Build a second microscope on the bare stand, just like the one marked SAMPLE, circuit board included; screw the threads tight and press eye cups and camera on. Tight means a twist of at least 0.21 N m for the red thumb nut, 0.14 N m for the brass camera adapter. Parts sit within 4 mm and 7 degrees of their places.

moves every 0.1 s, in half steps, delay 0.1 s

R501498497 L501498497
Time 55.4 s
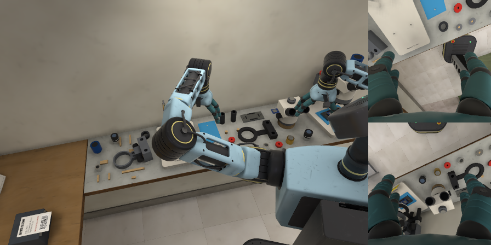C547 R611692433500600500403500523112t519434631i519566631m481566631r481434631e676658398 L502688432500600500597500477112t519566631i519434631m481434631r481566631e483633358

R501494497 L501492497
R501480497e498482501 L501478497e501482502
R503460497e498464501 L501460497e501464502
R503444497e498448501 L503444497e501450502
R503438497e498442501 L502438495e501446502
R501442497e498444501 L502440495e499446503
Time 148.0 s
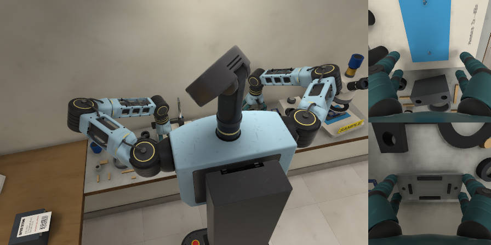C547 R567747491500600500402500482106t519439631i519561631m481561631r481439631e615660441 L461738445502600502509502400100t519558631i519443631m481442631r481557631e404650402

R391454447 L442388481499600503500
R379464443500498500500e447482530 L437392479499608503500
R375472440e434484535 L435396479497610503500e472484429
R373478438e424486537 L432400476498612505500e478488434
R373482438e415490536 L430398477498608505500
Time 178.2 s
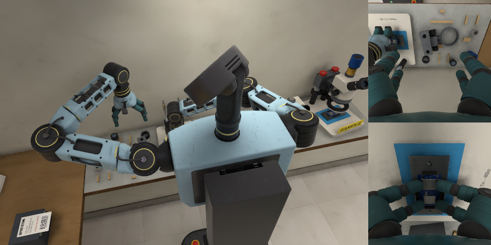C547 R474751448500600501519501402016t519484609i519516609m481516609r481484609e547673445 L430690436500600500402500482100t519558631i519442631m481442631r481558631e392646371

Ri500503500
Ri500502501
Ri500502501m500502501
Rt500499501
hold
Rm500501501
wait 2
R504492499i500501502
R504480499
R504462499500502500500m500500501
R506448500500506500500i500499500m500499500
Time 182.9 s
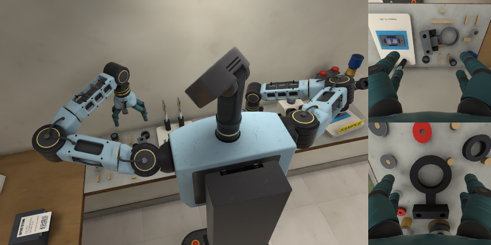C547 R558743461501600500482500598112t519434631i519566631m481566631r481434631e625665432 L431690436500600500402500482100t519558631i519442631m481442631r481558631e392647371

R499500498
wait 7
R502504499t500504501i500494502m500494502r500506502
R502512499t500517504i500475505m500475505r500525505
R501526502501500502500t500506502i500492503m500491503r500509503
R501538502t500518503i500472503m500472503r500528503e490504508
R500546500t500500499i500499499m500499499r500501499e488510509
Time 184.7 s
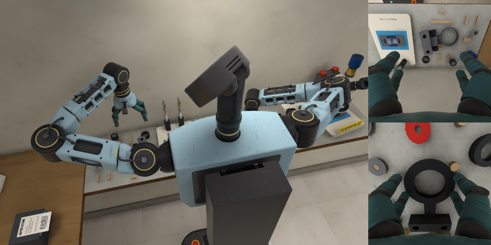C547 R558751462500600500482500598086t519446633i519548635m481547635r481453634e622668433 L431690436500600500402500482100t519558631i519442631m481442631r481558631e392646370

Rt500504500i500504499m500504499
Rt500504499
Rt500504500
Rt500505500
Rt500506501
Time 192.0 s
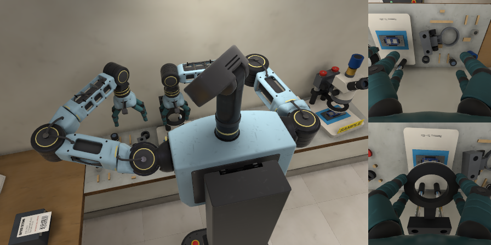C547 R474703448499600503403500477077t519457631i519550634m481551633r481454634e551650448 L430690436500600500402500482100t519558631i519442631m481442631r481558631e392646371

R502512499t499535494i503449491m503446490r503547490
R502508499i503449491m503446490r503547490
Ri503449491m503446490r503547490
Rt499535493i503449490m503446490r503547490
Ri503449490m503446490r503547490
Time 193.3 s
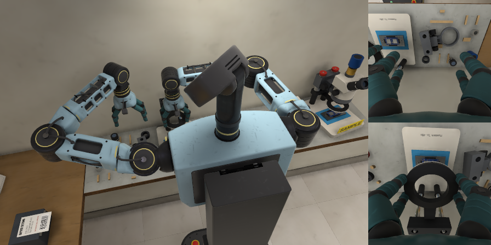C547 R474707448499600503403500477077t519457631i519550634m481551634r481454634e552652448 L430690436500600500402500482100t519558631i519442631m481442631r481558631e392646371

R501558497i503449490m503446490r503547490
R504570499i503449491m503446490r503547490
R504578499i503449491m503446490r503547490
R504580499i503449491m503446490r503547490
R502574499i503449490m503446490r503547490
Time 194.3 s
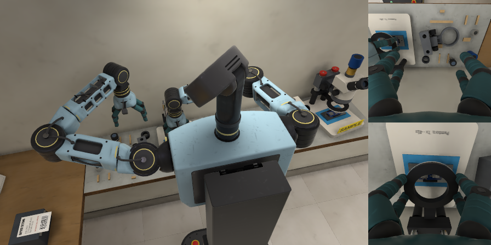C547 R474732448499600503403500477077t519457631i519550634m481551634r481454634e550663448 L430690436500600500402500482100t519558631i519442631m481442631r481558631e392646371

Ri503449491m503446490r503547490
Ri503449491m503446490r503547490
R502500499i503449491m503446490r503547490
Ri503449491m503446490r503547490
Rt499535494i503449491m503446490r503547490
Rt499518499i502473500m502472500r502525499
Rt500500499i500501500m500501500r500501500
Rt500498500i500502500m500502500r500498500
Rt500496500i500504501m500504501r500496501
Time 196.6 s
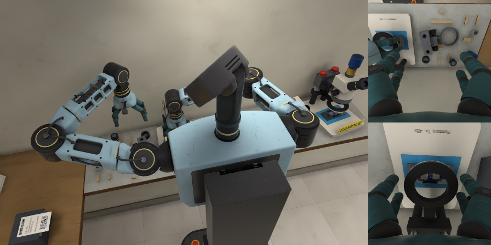C547 R474733448499600503403500477101t518441631i519559631m481559631r481441631e550664448 L430690436500600500402500482100t519558631i519442631m481442631r481558631e392646371

R515440501e515466507
R536420504e532454512
R556406507
R576400510497500499500
R590398512
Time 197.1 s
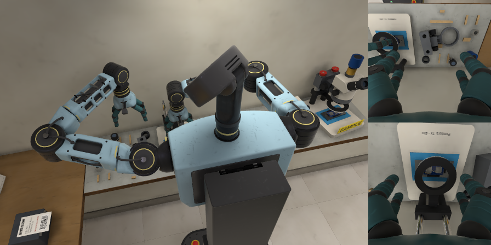C547 R477723448499600504403500477101t518441631i519559631m481559631r481441631e555657450 L430690436500600500402500482100t519558631i519442631m481442631r481558631e392646371

R599400514497502499500
R604404515
R606406514e597458498
R607408514499502496500e597460492
R608410515e595464486
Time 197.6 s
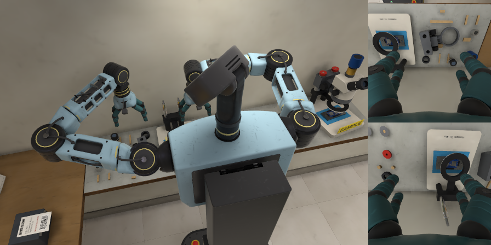C547 R497701451498600503403499477101t518441631i519559631m481559631r481441631e575649452 L430690436500600500402500482100t519558631i519442631m481442631r481558631e392646370

R610412515497502497500e593470481
R612414514497502497500e589472476
R613414516
R614414515497502497500
R614416515
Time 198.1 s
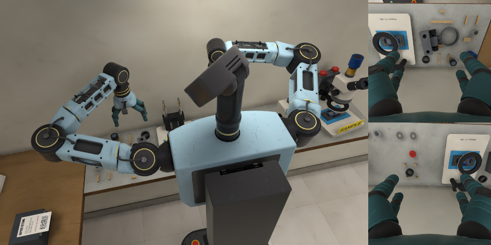C547 R516685454498600502402499478101t518441631i519559631m481559631r481441631e595642448 L430690436500600500402500482100t519558631i519442631m481442631r481558631e392646370

R614418515497502497500e581470453
R614420515e577460444
R615420517499504496500e573454437
R616420515e567462435
R616420515e558468438
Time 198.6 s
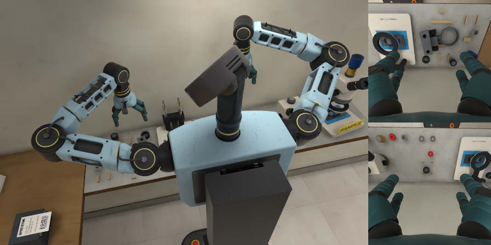C547 R541667458499600501402499480101t518441631i519559631m481559631r481441631e612636438 L431690436500600500402500482100t519558631i519442631m481442631r481558631e392646370

R619422516497502499500e555470435
R619428516e547470436
R617434516e541472438
R606446514499502498500e532474441
R591460511e526476448
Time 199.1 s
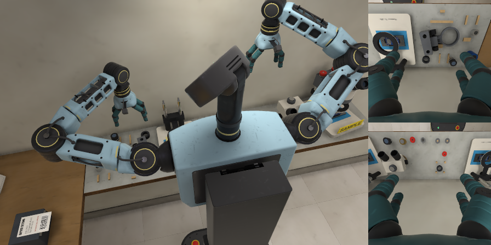C547 R564652462499600500402499481101t518441631i519559631m481559631r481441631e623630425 L431690436500600500402500482100t519558631i519442631m481442631r481558631e392646370

R567482507e518486461
R544498505
R524504502
R511504500
hold
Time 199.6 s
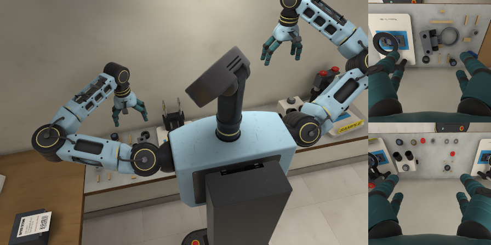C547 R578648464500600499402499482101t518441631i519559631m481559631r481441631e627628418 L431690436500600500402500482100t519558631i519442631m481442631r481558631e392646371

hold
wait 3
R499498496
hold
hold
hold
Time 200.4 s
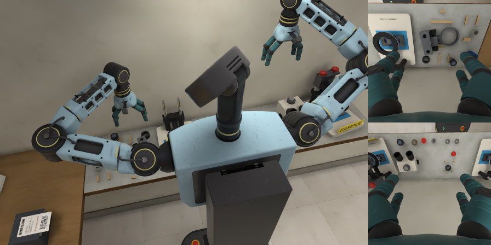C547 R578648464500600499402500482101t518441631i519559631m481559631r481441631e627628417 L431690436500600500402500482100t519558631i519442631m481442631r481558631e392646371

hold
B500497500
B500487500
B500472501
B500459501
B500449501
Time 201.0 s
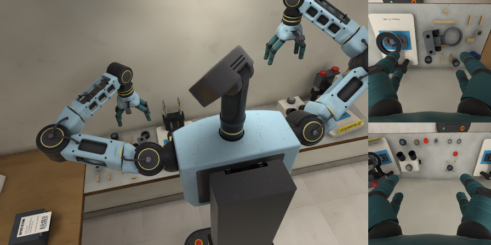C547 R583647465501600500402501482101t518441631i519559631m481559631r481441631e632628418 L436691437501600500402501481100t519558631i519442631m481442631r481558631e397646371

B500442501
B500440501
B500444501
B499452501
B499463501
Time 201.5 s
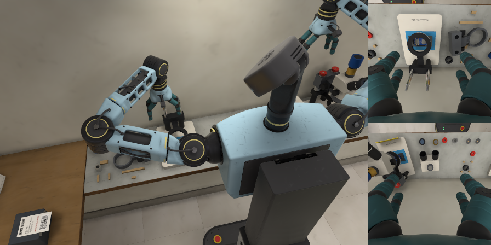C547 R611648470500600499402500481101t518441631i519559631m481559631r481441631e660628424 L464690442500600500402500481100t519558631i519442631m481442631r481558631e425646376

B500477501
hold
hold
hold
hold
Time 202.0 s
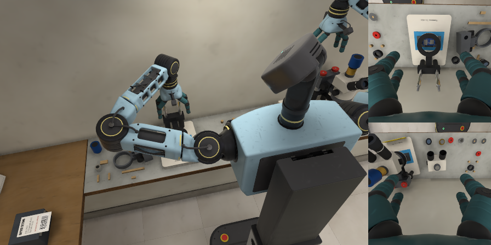C547 R620648472500600499402500481101t518441631i519559631m481559631r481441631e670628426 L473690444500600500402500481100t519558631i519442631m481442631r481558631e435646377

hold
hold
hold
hold
hold
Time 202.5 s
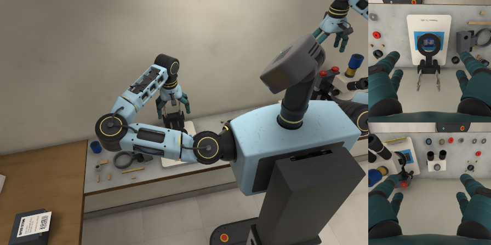C547 R620648472500600499402500481101t518441631i519559631m481559631r481441631e670628426 L473690444500600500402500481100t519558631i519442631m481442631r481558631e435646378

L490504495
L480508492
L461516487
L441526484
L416538476
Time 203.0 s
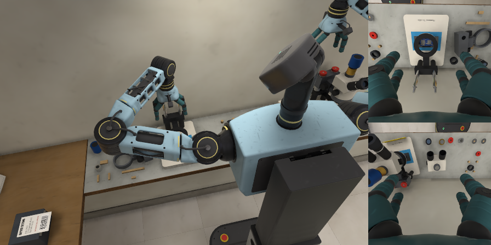C547 R620648472500600499402500481101t518441631i519559631m481559631r481441631e670628426 L469692443500600500402500481100t519558631i519442631m481442631r481558631e435648376

L396548472t500495500i500505500m500505500r500494500
L382554469t500489500i500511500m500511500r500488500
L377556467t500489500i500511500m500511500r500488500
L374556465t500489500i500510500m500511500r500488500
L374558465t500489500i500510500m500511500r500488500
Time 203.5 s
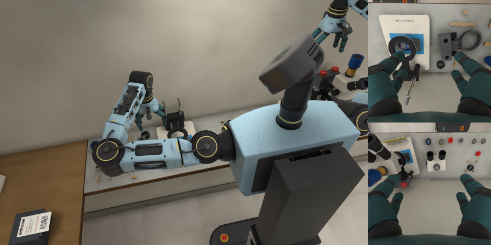C547 R620648472500600500402500481101t518441631i519559631m481559631r481441631e670628426 L450701438501600500402501481082t519549631i519451632m481450631r481549631e434658364

L374558465t500489500i500510500m500511500r500488500
L375558467t500489500i500511500m500511500r500488500e509526471
L377560467t500488500i500511500m500511500r500488500
L377560467t500488500i500511500m500512500r500488500
L377562467t500487500i500512500m500512500r500488500
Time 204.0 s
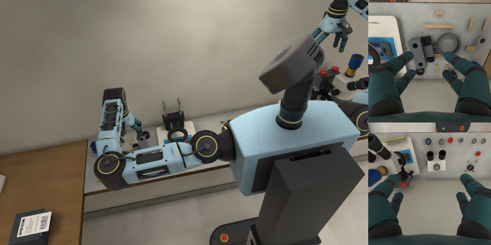C547 R620648472500600500402500481101t518441631i519559631m481559631r481441631e670628426 L422714431501600500402501481047t519529631i519467632m481467632r481531631e435664356

L377562467t500489500i500513500m500513500r500488500
L377564469t500494500i500512500m500511500r500495500
L379564468t500496500i500507500m500506500r500494500
L382566469t500496498i500505498m500505498r500495498
L387568471t500499500i500502500m500502500r500497500
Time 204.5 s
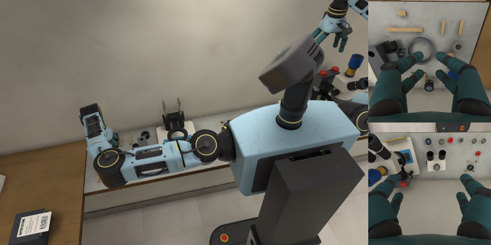C547 R620648472500600500402500481101t518441631i519559631m481559631r481441631e670628426 L398727425502600500402502481019t519517631i519482632m481482632r481518631e435663358

L403566474i500501500m500501500
L420562480
Re498498501 L446548488e500506553
L469536492
L488520496
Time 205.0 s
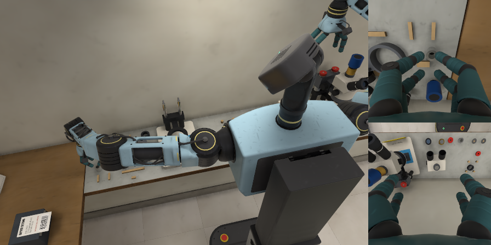C547 R620648472500600500402500481101t518441631i519559631m481559631r481441631e670628426 L380740420501600500402501481017t519516631i519484631m481484631r481516631e434660371

L497510499
hold
hold
hold
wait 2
L502502499
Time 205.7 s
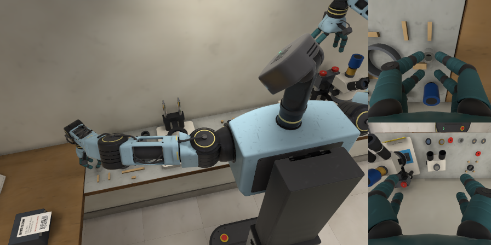C547 R620648472500600500402500481101t518441631i519559631m481559631r481441631e670628426 L379742420500600500402500481017t519516631i519484631m481484631r481516631e434661373

L504508500
L504518500
L507528502
L504534500
L504536500
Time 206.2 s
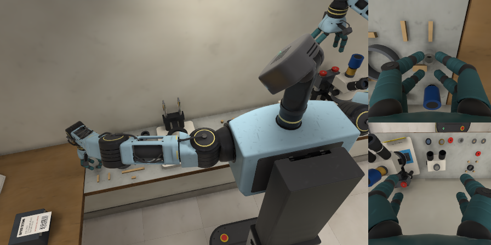C547 R620648472500600500402500481101t518441631i519559631m481559631r481441631e670628426 L380746421500600500402500481017t519516631i519484631m481484631r481516631e434662374

L503530497
L504522499
L501510497
hold
hold
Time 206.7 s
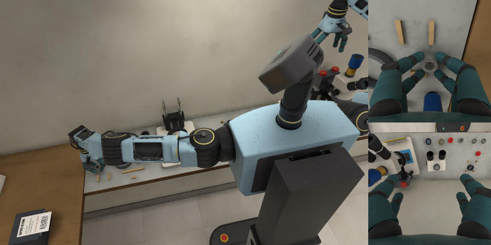C547 R620648472500600500402500481101t518441631i519559631m481559631r481441631e670628426 L380751421500600500402500481017t519516631i519484631m481484631r481516631e434664377

Lt500494500i500506500m500505500r500495500
hold
Lt500494500i500506500m500505500r500495500
Lt500494500i500506500m500505500r500494500
Lt500494500i500506500m500505500r500495500
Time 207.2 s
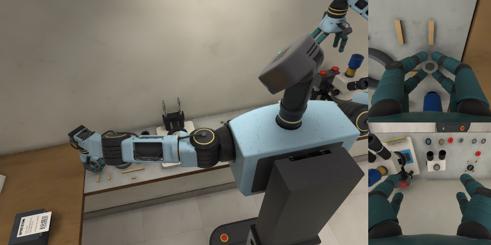C547 R620648472500600500402500481101t518441631i519559631m481559631r481441631e670628426 L380751421500600500402500481005t519510632i519489631m481488631r481511631e434664377

Li500506500m500505500r500494500
Lt500498499i500502499r500497499
Lt500494497i500508496m500506497r500493497
Lt500491496i500513494m500511495r500489495
hold
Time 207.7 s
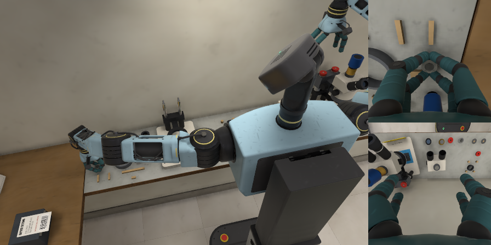C547 R620648472500600500402500481101t518441631i519559631m481559631r481441631e670628426 L380751421500600500402500481000t519505631i519493631m481493631r481506631e434664377

hold
Li500508496
hold
hold
L504488499
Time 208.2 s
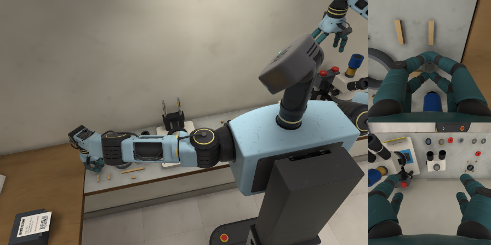C547 R620648472500600500402500481101t518441631i519559631m481559631r481441631e670628426 L380751421500600500402500481000t519502630i519496630m481496630r481503630e434664377

L504478499
L504464499
L506450500
L519434510m500506497
L535422521
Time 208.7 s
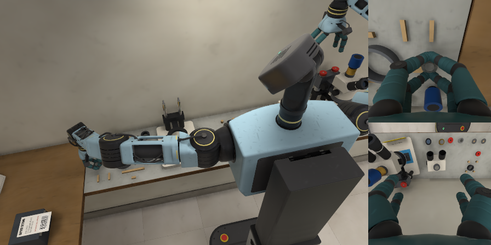C547 R620648472500600499402500481101t518441631i519559631m481559631r481441631e670628426 L380747421500600500402500481000t519502630i519496630m481496630r481503630e434662374

L559412538
L578408550
L592408558
L598412564
L602418567
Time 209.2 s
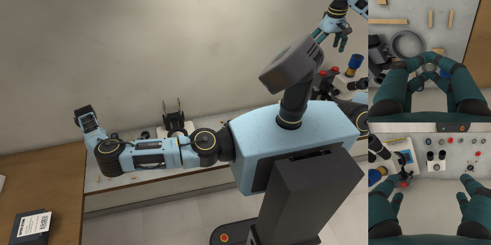C547 R620648472500600499402500481101t518441631i519559631m481559631r481441631e670628426 L391730428500600500402500481000t519502630i519496630m481496630r481503630e434660366

L604422568
L607426569
L609428570
L611430570499500498500
L612432572e506466556
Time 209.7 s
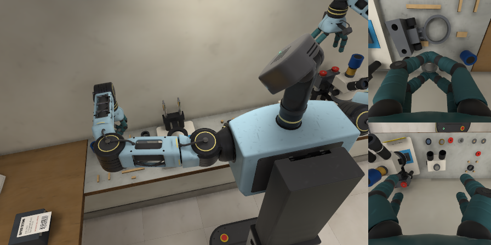C547 R620648472500600499402500481101t518441631i519559631m481559631r481441631e670628426 L413713444499600500402499481000t520502630i519496630m481497630r481503630e434658369

L612436572e507462564
L612436572e510462573
L612440572e514464574
L613442574
L614448573
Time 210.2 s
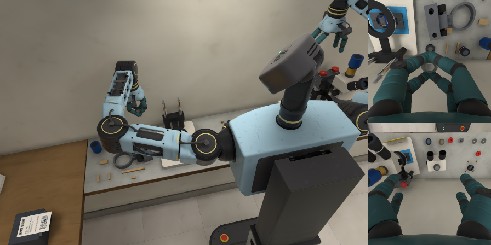C547 R620648472500600500402500481101t518441631i519559631m481559631r481441631e670628426 L435700459499600500402499481000t520502630i519496630m481497630r481503630e435651381

L612452572t499496498
L603466564
L588480555
L563496538m500506497
L539508524
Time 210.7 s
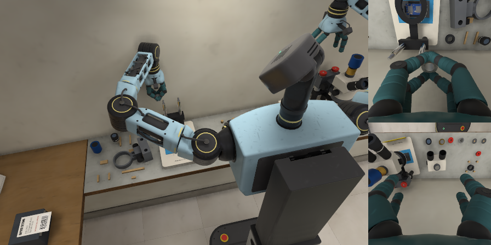C547 R620648472500600500402500481101t518441631i519559631m481559631r481441631e670628426 L456693473499600500402499481000t520502630i519496630m481497629r481503630e441645397

L519510510
hold
hold
hold
hold
hold
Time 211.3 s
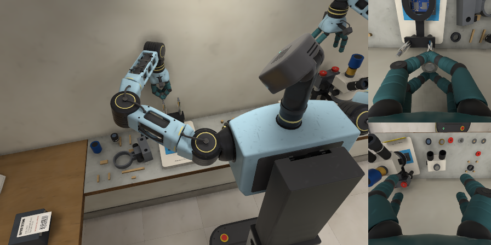C547 R620648472500600500402500481101t518441631i519559631m481559631r481441631e670628426 L460694475500600500402500481000t520502630i519496630m481497629r481503630e442645401

hold
L499500496
L497500497
hold
hold
hold
